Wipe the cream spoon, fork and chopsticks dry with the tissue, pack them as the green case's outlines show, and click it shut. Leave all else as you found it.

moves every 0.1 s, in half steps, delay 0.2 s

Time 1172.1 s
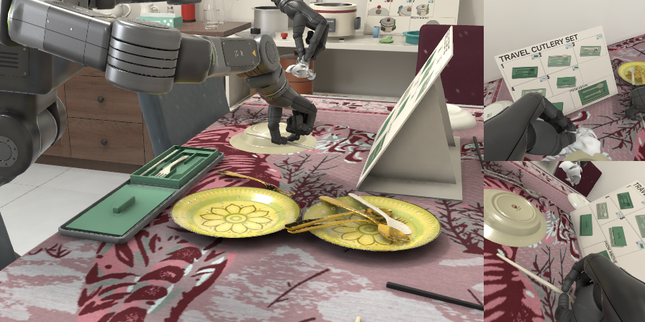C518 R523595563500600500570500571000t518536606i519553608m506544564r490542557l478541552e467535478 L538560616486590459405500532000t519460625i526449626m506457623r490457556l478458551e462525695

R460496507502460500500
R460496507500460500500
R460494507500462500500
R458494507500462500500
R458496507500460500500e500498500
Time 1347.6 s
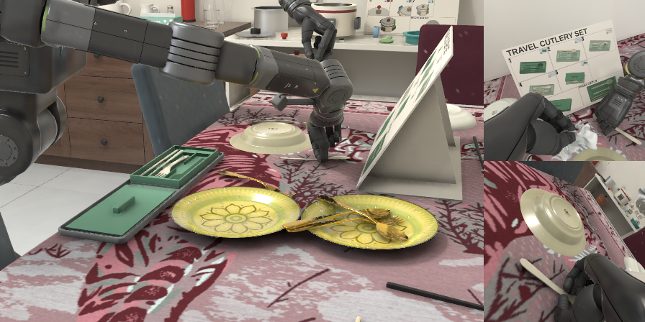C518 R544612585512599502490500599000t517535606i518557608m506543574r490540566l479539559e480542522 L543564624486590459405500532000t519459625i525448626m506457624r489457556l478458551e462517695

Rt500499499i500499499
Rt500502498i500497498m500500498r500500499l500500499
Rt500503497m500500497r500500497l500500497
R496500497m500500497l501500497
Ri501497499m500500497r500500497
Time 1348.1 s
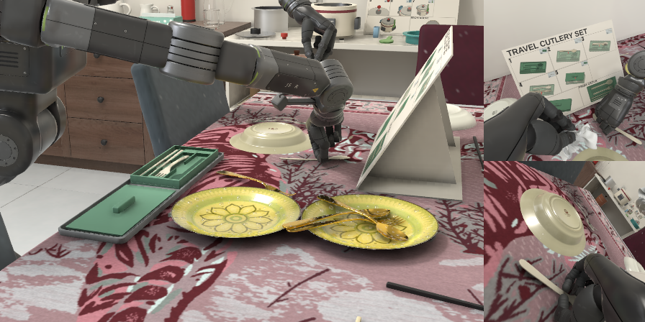C518 R544612585512599502490500599000t517535606i519555607m506544573r490540565l479539559e480542522 L543564624486590459405500532000t519459625i525448626m506457624r489457556l478458551e462517695

Rt501504499m500500497r500500497l501501498
Rm500500497l500500498
Rm500500497r499500497l500500498
Rm500500497r499500497l500500498
hold
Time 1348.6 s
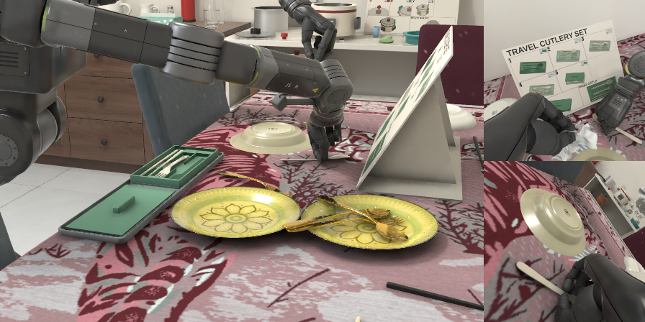C518 R544612585512599501490500599000t517536606i519555607m506544568r491540561l479540555e480542522 L543564624486590459405500532000t519459625i525448626m506457624r489457556l478458551e462517695

Rm500501498r500501498l500501499
R496494497
R496486497
R494478497
R492474497t500502499i500497499m500500499r500502499l500501499
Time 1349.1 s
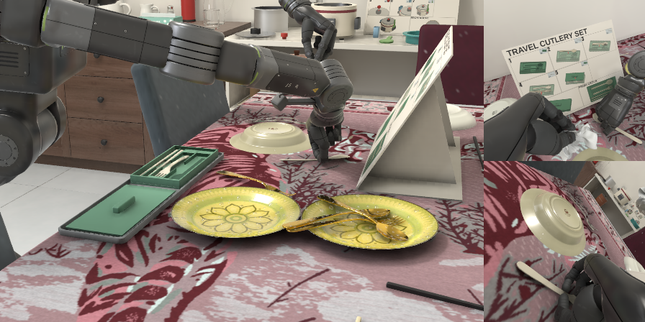C518 R544611585512599501490500599000t518537606i519554607m506545565r490541558l478541553e481541522 L543564624486590459405500532000t519459625i525448626m506457624r489457556l478458551e462517695

R489470496t500502499
R483470495
R471474493500504502500i500498500
R459478489499508504500t500502500
R444484484501512508500
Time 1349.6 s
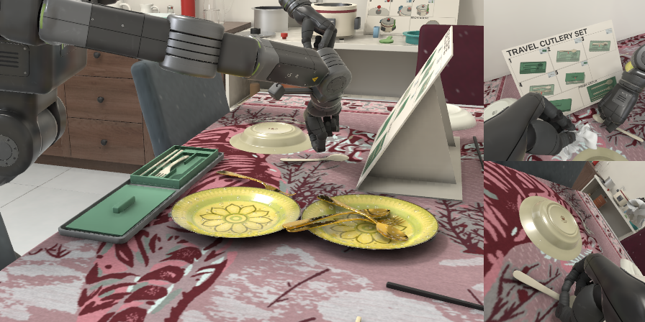C518 R541605584512599501490500600000t518539605i519552606m506545564r490543557l478542552e481537514 L543564624486590459405500532000t519459625i525448626m506457624r489457556l478458551e461517695

R431488479502516513500t500503499i500497499e489470435
R427490479502520513500t500501500i500498500
R436492482500518510500m500500502r500499502l501499501
R461496489501510506500t500502500i500498499m500499503l501499502
Rr500499502
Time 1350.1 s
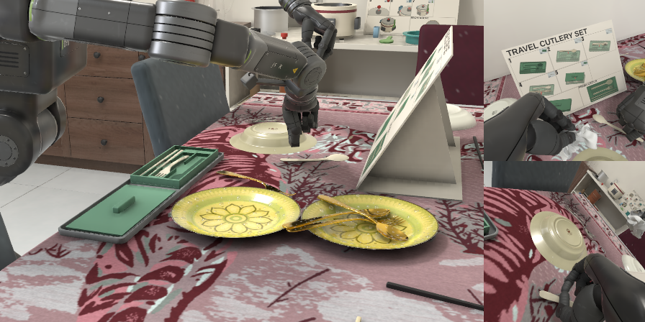C518 R525602580504600500504500600000t518539606i519551608m506545564r490543557l478542552e478529498 L543564624486590459405500533000t519459625i525448626m506457624r489457556l478458551e461517695

Rm500500502r500500502l500500502
Rl500500501
hold
Rm500500501
hold
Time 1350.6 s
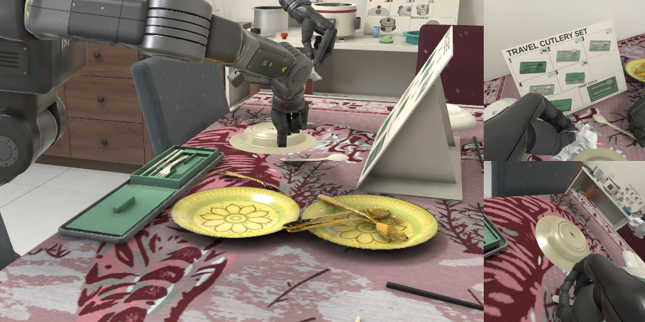C518 R523602579502600501507499600000t517539606i519551608m507544568r490542560l478541555e477528497 L543564624486590459405500532000t519459625i525448626m506457624r489457556l478458551e462518695

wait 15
Rt500501499
hold
hold
hold
hold
hold
R500490500496488499500
R502484500492476501500
R504482503489472502500
R503482505489470502500
R504482503490470500500
R504482503492472501500
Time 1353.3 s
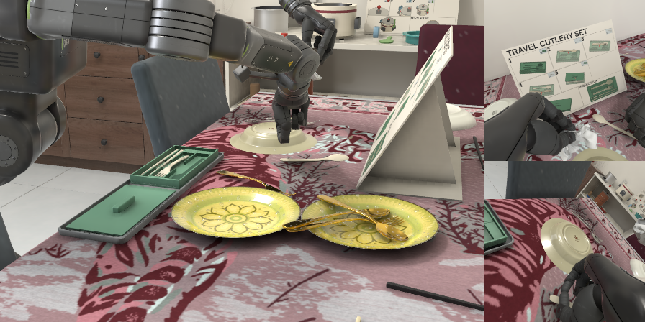C518 R523599579502600495491505599000t517539606i519551608m507544568r490542560l478541555e479529503 L543564624486590459405500532000t519459625i525448626m506457624r489457556l478458551e461517695

R502488500494484501500
hold
hold
Rt500502499
hold
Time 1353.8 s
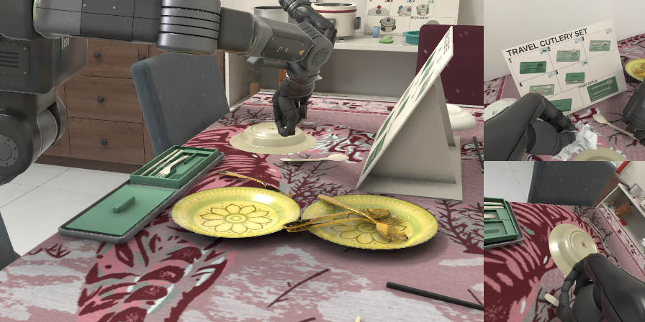C518 R524597580502599490475510596000t517539606i519551608m507544568r490542560l478541555e481528508 L543564624486590459405500532000t519459625i525448626m506457624r489457556l478458551e461517695

hold
hold
hold
R500496500
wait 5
Rt501501502i500501503m500500502
Rt501493509i497514513m499500516r500499501
Rt499471519i500534519m498513541r500500502l500499501
Rt497457516i501545514m498543553l501499503
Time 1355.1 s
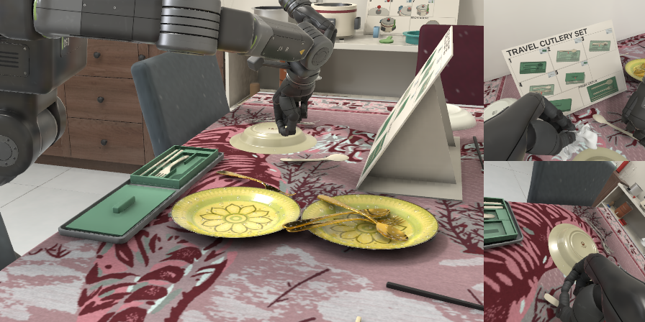C518 R525596580502599490475510596000t517539607i519552610m507543569r490542560l478541555e481528508 L543564624486590459405500532000t519459625i525448626m506457624r489457556l478458551e461517695

Rt497461508i504535504m500556539r500500502l501498503
Rt499477500i506521498m502546517r500500502l501499503
Rt500488498i504509498m502523502l500500502
Rm501512500r500500502
Rl500500501
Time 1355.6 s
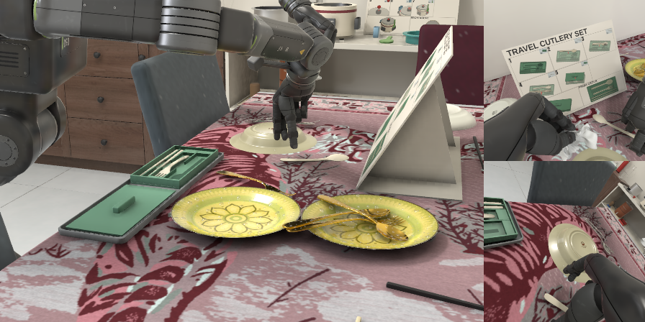C518 R525596580502599490475510596091t515492624i522600626m506597626r490541564l479539558e481528508 L543564624486590459405500532000t519459625i525448626m506457624r489457556l478458551e461517695

Rl500500501
Rt500502501i501499501m500500499r500499501
R496504497t500510501i500491501m500494500
R495512495500498500500t500515501i500485501m500488500
R495512495i500489500m500487500
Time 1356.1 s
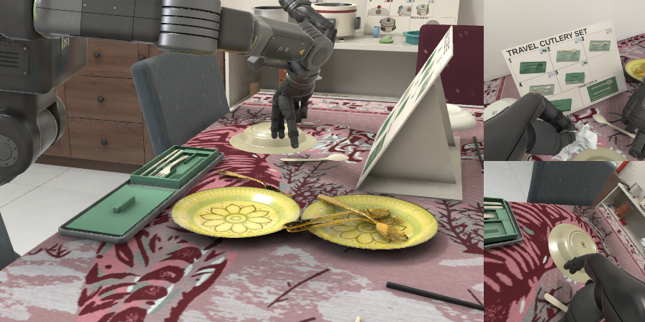C518 R525596580502599490475510596096t515489623i524605625m506605625r490541566l479539560e481528508 L543564624486590459405500532000t519459625i525448626m506457624r489457556l478458551e461517695

Ri500490499m500488500
Ri500489500m500488500
Rt499501498i500488500m500488500
Rt499507499i500488500m500488500
Rt500511500i500488500m500488500
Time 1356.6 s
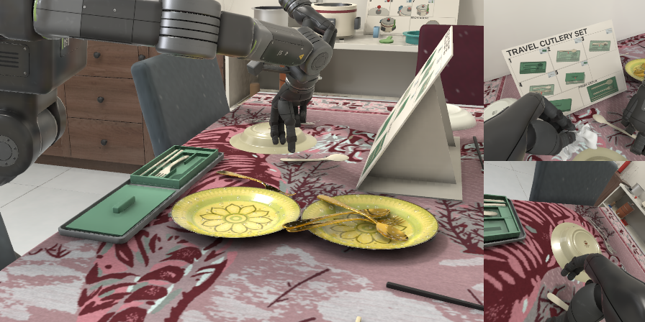C518 R524599579502599490474510596066t515504625i523584625m506586625r490540566l479539560e481529508 L543564624486590459405500532000t519459625i525448626m506457624r489457556l478458551e461517695

Rt500511500i500488500m500488500
Rt500511500i500489500m500488500
Rt500511500i500495500m500495500
Rt500510500i500496500m500495500
Rt500507500i500499500m500499500
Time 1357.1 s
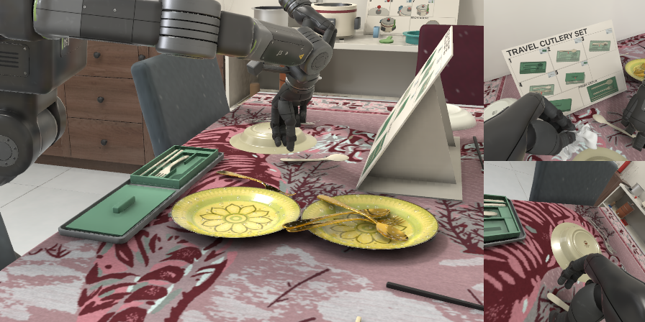C518 R524599579502599490474510596034t515518624i523566625m506567625r490540566l479539560e481529508 L543564624486590459405500532000t519459625i525448626m506457624r489457556l478458551e461517695

Rt500502499i500496499m500496499r500500499l500500499
Rt500501500i500499500m500499500r499500500l501500500
Rl501500500
Rt500505500i500499500m500499500r500500499l500500499
Rt500501500i500501500m500499500r500500501l499500500
Rt500502500i500499500l500500501
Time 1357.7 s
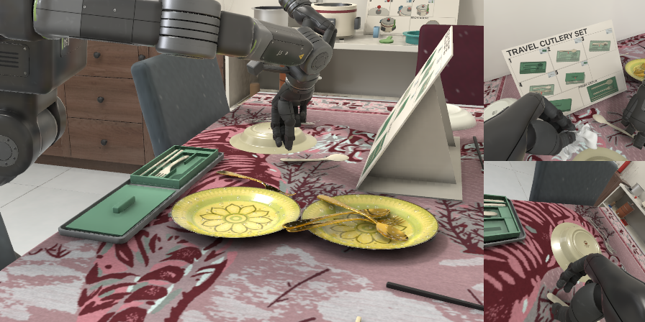C518 R524598579502599490474510596023t515526624i523563625m506564625r490540566l479539559e481529508 L543564624486590459405500532000t519459625i525448626m506457624r489457556l478458551e461517695

Rt500501500i500501500m500501500r500500501l500500501
Rm500501500
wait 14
R500510498502500498500e501504504
R502522498506500501500
R503528496508500501500
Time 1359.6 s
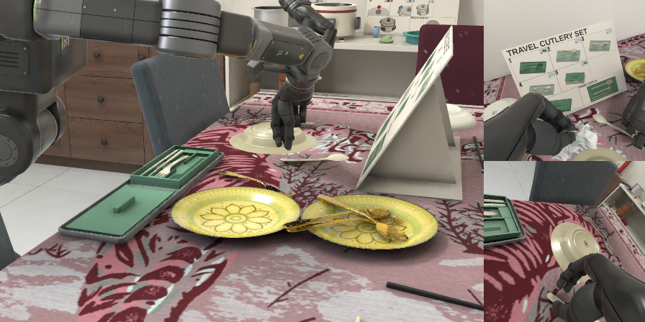C518 R524599580503600490474510596020t515529624i523564625m506564625r490540566l478539560e481529508 L543564624486590459405500532000t519459625i525448626m506457624r489457556l478458551e461517695

R503526496508500501500
R501520496
R498514500
R498512500
R498508500
